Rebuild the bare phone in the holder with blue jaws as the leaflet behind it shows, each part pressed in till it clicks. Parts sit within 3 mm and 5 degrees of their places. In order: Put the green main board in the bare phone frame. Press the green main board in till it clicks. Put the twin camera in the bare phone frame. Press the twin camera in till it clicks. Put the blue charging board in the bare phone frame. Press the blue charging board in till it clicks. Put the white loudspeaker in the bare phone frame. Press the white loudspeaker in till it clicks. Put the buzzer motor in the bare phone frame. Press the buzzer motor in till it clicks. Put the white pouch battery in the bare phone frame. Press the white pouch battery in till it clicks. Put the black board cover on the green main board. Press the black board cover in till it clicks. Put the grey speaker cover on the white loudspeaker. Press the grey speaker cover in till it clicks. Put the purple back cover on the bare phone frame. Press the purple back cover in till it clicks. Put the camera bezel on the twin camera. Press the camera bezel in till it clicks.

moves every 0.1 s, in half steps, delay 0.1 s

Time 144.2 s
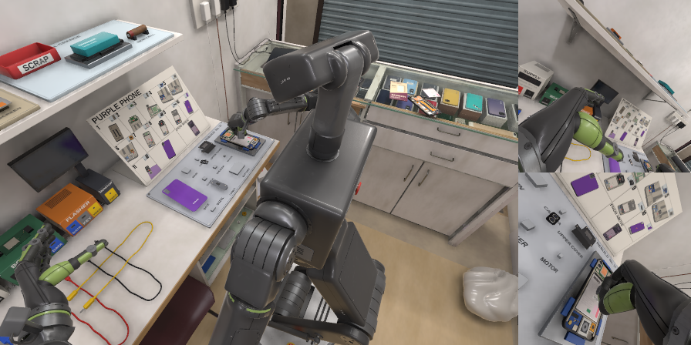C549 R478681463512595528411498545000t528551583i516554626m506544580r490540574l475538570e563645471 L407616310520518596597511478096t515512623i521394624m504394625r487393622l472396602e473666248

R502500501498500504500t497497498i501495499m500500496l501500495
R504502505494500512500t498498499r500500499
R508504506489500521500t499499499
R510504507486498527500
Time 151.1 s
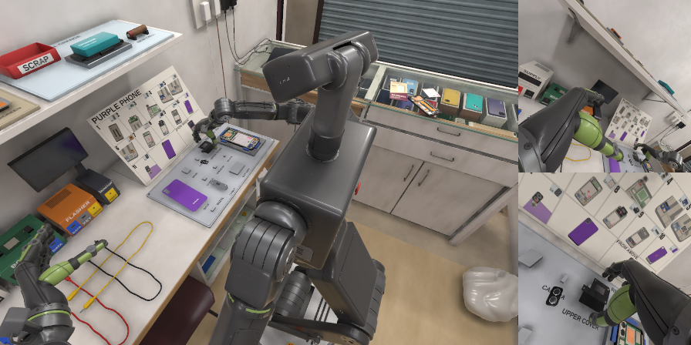C549 R441685455498600502413497548074t515502624i524592625m506591625r490540567l478539560e536655464 L407616310520518596597511478096t515512623i521394624m504394625r487393622l472396602e473666248

R502512501
hold
hold
hold
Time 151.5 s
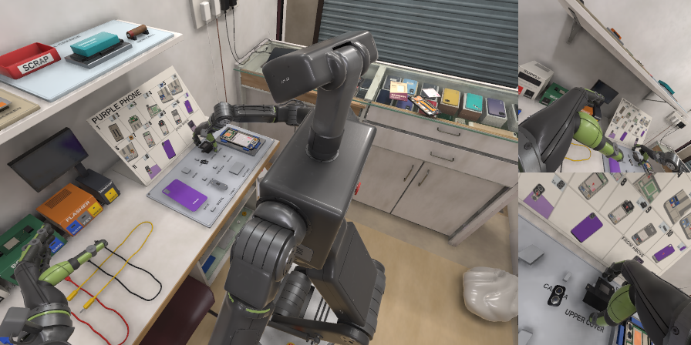C549 R441688455498600502413498548074t515502624i524592625m506591625r490540567l478539560e536657463 L407616310520518596597511478096t515512623i521394624m504394625r487393622l472396602e473666248

Rt500506500i500494500m500495500
hold
Ri500494500m500495500
Rt500505500i500495500m500495500
Rt500503500i500498500m500499500r500500499l500500499
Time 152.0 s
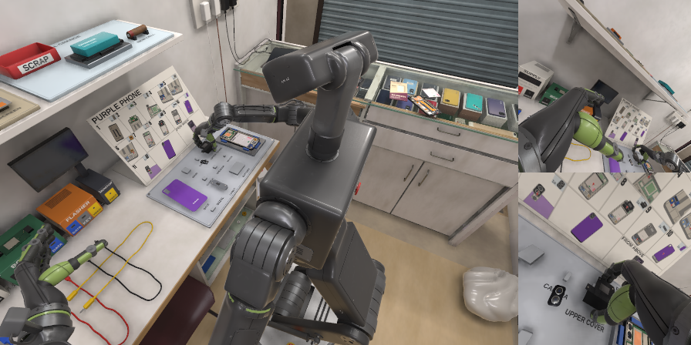C549 R441688455498600502413498548063t515508624i523585625m506586625r490540567l478539560e536657463 L407616310520518596597511478096t515512623i521394624m504394625r487393622l472396602e473666248

Rt500503500i500499500m500499500r500500497l501500498
Rt500503500i500498500m500499500
Rl500500498
Rt500503500r500501498
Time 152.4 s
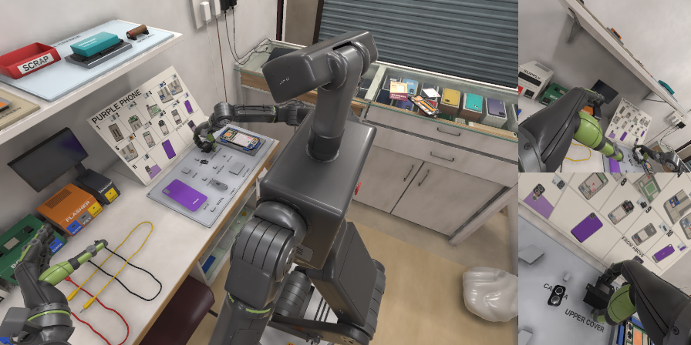C549 R441688455498600502413498548060t515509624i524584625m506585625r490540564l479539558e536657463 L407616310520518596597511478096t515512623i521394624m504394625r487393622l472396602e473666248

hold
hold
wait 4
R503494499
R503486499
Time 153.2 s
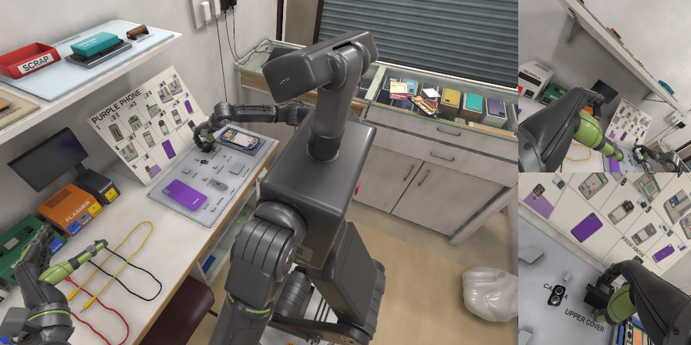C549 R441688455498600502413498548060t515509624i524584625m506584625r490541562l478539557e536657463 L407616310520518596597511478096t515512623i521394624m504394625r487393622l472396602e473666248

R502480501
R502478501
R502476501
R504480502
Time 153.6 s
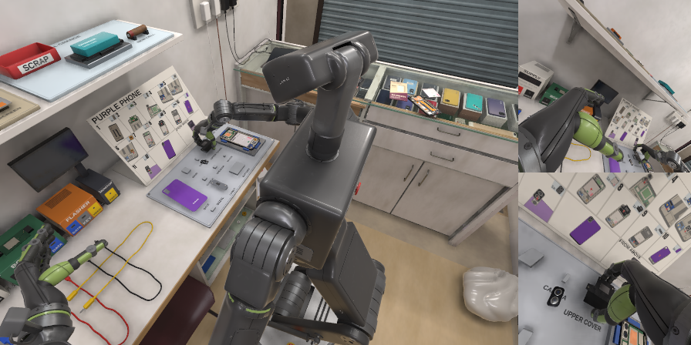C549 R441685455498600502413497548060t515509624i524584625m506584625r490541562l478539557e535656464 L407616310520518596597511478096t515512623i521394624m504394625r487393622l472396602e473666248

hold
hold
hold
R520490513
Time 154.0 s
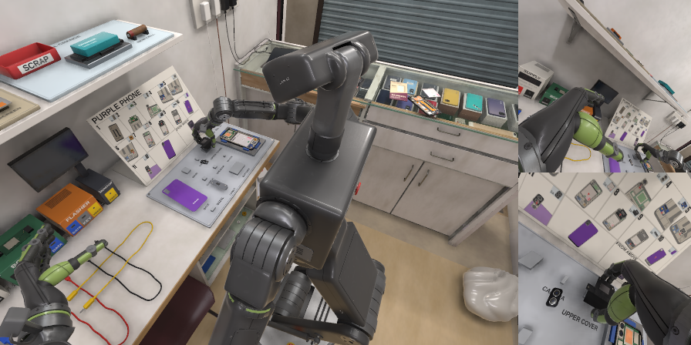C549 R441683455498600502413497549060t515509624i524584625m506584625r490541562l478539557e535655464 L407616310520518596597511478096t515512623i521394624m504394625r487393622l472396602e473666248

R541480525
R562478541500498500500
R574480549
R579486552501500498500
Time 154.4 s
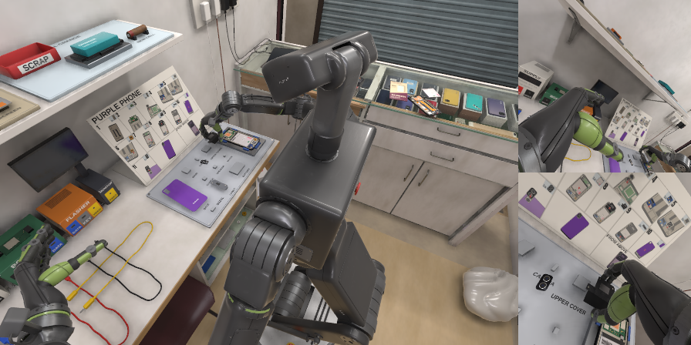C549 R451680462498600502412497548060t515509624i524584625m506584625r490541562l478539557e543652467 L407616310520518596597511478096t515512623i521394624m504394625r487393622l472396602e473666248

R575492547503498499500e583460518
R560500540e570462513
R544504529
R522502514
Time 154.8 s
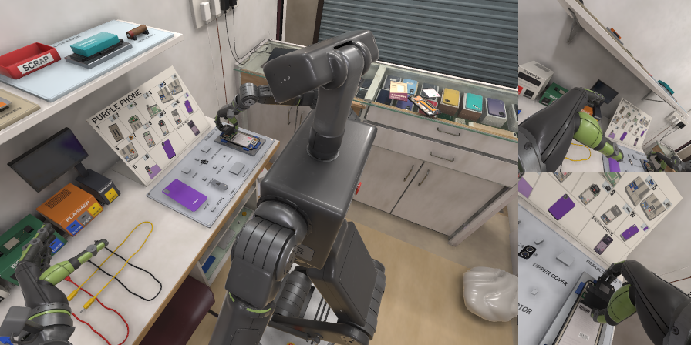C549 R465679471499600503412497547060t515509624i524584625m506584625r490541562l478539557e560644472 L407616310520518596597511478096t515512623i521394624m504394625r487393622l472396602e473666248

R509498505
hold
hold
R500510496501502498500
R499522493
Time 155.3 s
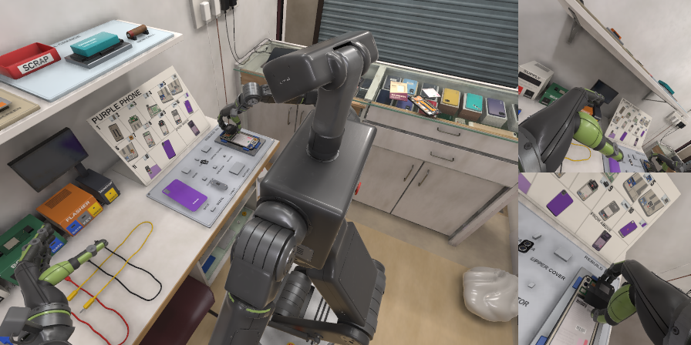C549 R466679472499600503412497547060t515509624i524584625m506584625r490541562l478539557e564643472 L407616310520518596597511478096t515512623i521394624m504394625r487393622l472396602e473666248

R499524493500502500500
R501516498
R503508499
Rt501503500
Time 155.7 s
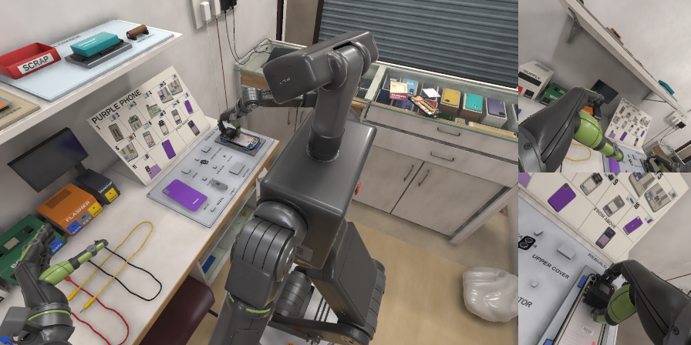C549 R466684471499600503412498548060t515509624i524584625m506584625r490541562l478539557e563645471 L407616310520518596597511478096t515512623i521394624m504394625r487393622l472396602e473666248

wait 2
Rt501502500
Rt500501500i500499500
Rt500499500i500501500m500501500
Rt500497500i500503500m500504500
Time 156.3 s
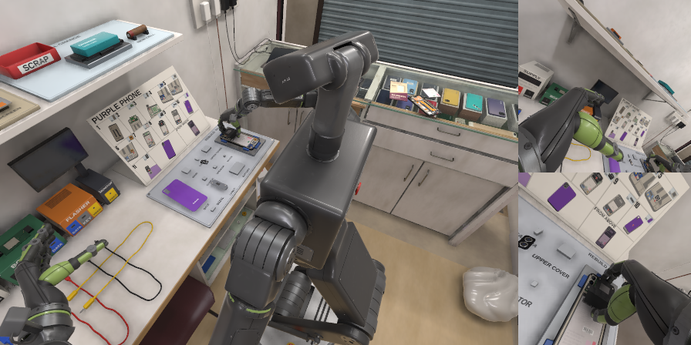C549 R466684471499600503412498548060t515509624i524584625m506584625r490541562l478539557e563645471 L407616310520518596597511478096t515512623i521394624m504394625r487393622l472396602e473666248

Ri500503500m500503500
Rt500497500
Rt500497500
Rt500496500
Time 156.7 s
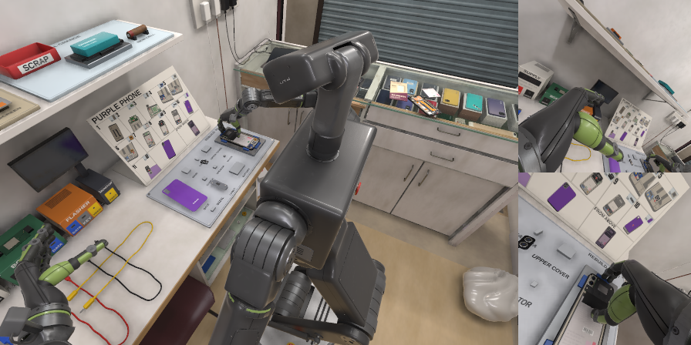C549 R466684471499600503412498548065t515508624i524587625m506588625r490541562l478539557e563645471 L407616310520518596597511478096t515512623i521394624m504394625r487393622l472396602e473666248

Rt500496500
Rt500496500
R503500499t500496500
R503496499
R503490499
R502482501t500499500r500500501l500500501
R502480501t500502500r500500502
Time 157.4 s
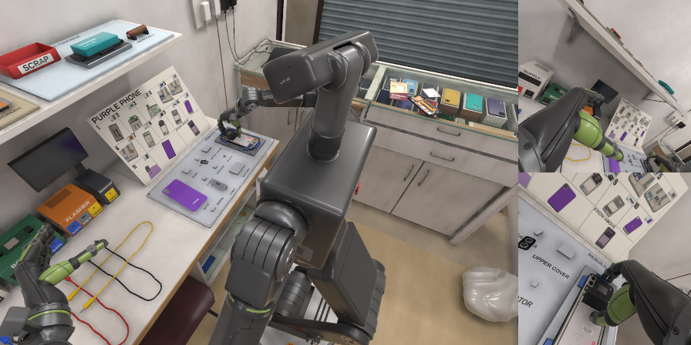C549 R466683471499600503412498548068t515504624i524587625m506588625r490541562l478539557e563645471 L407616310520518596597511478096t515512623i521394624m504394625r487393622l472396602e473666248

R500486500l500500502
Rr500500502
Rl501500501
Rr500499501l501500501
hold
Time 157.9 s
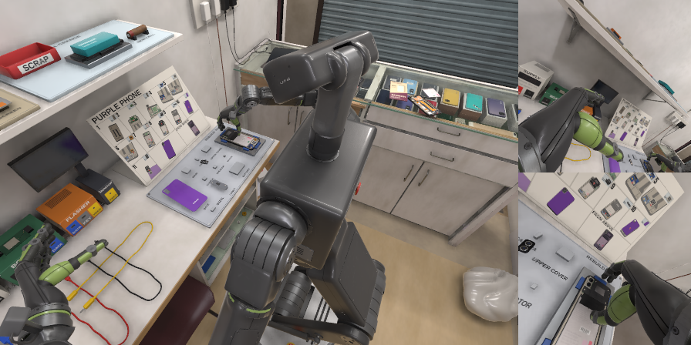C549 R466681471499600503412498548067t515506624i524587625m506588625r490541565l479539559e563644472 L407616310520518596597511478096t515512623i521394624m504394625r487393622l472396602e473666248

Rt516509501i501510499m500504501r500500502
Rt542530495i501526493m500516500r500498515l500499506
Rt554554479i502545481m499544493r496523547l496507529
Rt537570461i502542476m499553483r492574547l487541543
Rt497571454m498540481r492604511l479577521
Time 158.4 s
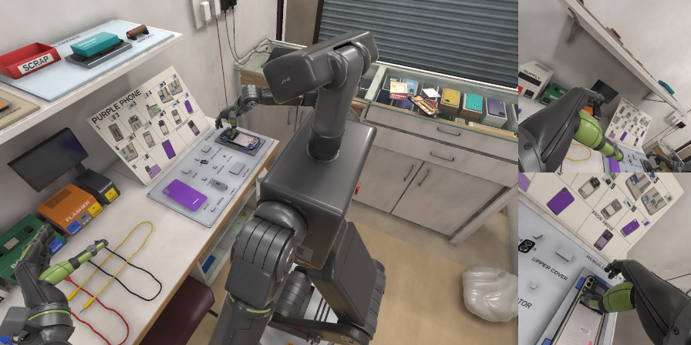C549 R466681471499600503412498548064t558534619i525615618m506609626r490540588l481539571e563644472 L407616310520518596597511478096t515512623i521394624m504394625r487393622l472396602e473666248

Rt483547468i501510490m499517488l483570497
Rt488518487i500504496m499508492r501524487l495536487
Rt498499501i496492509m500497502r501501498l501509493
Rt498485511i490462526m499456519r502474515l502497502
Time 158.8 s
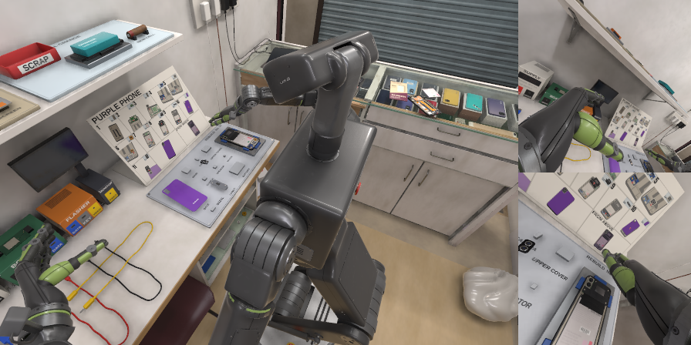C549 R466681471499600503412498548028t559602574i527642599m504649607r482640603l458616592e563644472 L407616310520518596597511478096t515512623i521394624m504394625r487393622l472396602e473666248

Rt488472514i491430528m500410504r504432510l507462513
Rt476461508i495426515m502408465r506409476l515429495
Rt469459496i500445500m503445454r505434450l515434469
Rt477470494i501474496r503474457l504463461
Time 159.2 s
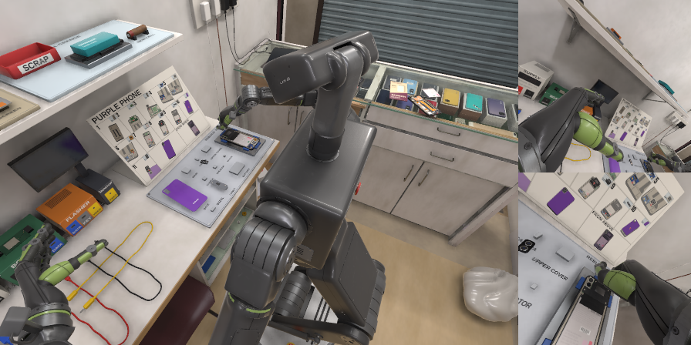C549 R466681471499600503412498548000t546575589i516576629m504560609r487566613l473575603e563644472 L407616310520518596597511478096t515512623i521394624m504394625r487393622l472396602e473666248

Rt488486495m500497491l505491476
Rt494495497i500496499m500499494r500499493l504499492
R502500501499500502500t496497498m500500495r500500496l502500495
R505504503503498511500t497497498i500498499l501501496
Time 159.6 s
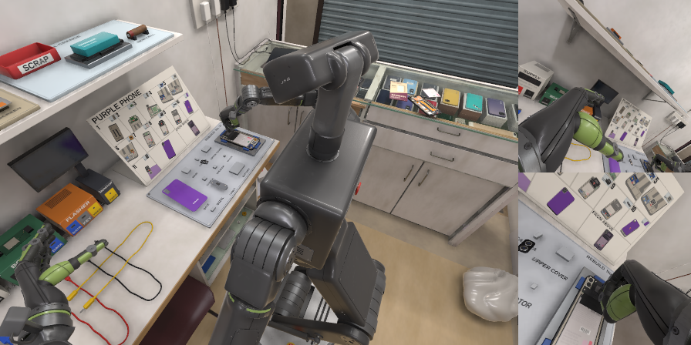C549 R466681471499600503412498548000t524547582i517550625m506543579r490540570l477538564e563644472 L407616310520518596597511478096t515512623i521394624m504394625r487393622l472396602e473666248

R509508505508498520500i500499500
R509508505509498522500
R507508504509498522500i500499500
R506510501506498514500i500499500
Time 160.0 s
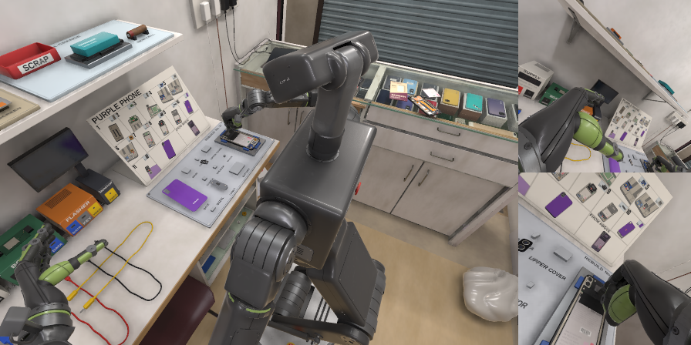C549 R466683472488599507413486547000t521544580i517548625m506544575r490540566l478539560e569643471 L407616310520518596597511478096t515512623i521394624m504394625r487393622l472396602e473666248

R503512499
hold
R501504498
R502504496i500502501
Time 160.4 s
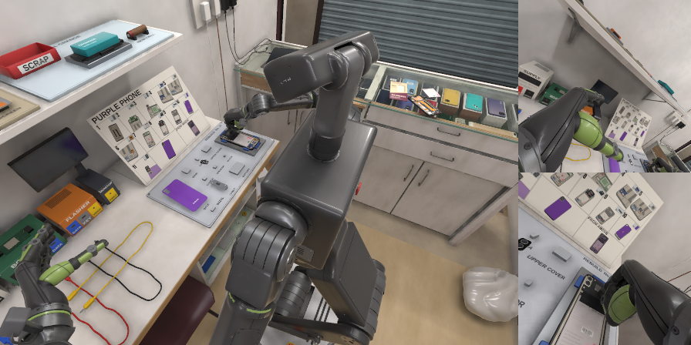C549 R467684472481598510414479546000t521544580i517547624m506544575r490540566l478539560e573643470 L407616310520518596597511478096t515512623i521394624m504394625r487393622l472396602e473666248

hold
R502506496
R501508498
R501514498
R502520501
R502526501i499502501
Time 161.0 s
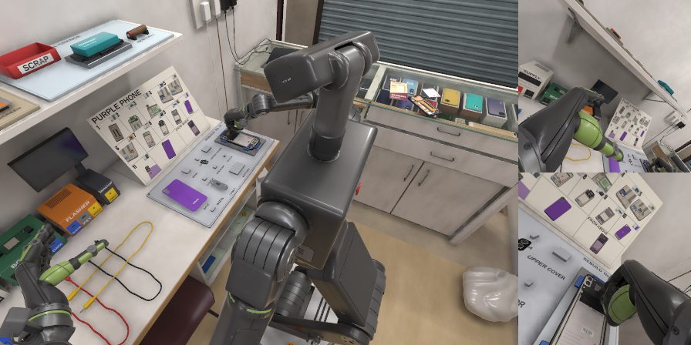C549 R467684472480598510414478545000t521544580i518547624m506544575r490540566l478539560e573643470 L407616310520518596597511478096t515512623i521394624m504394625r487393622l472396602e473666248

R502530501
R502532501
R504534502
hold
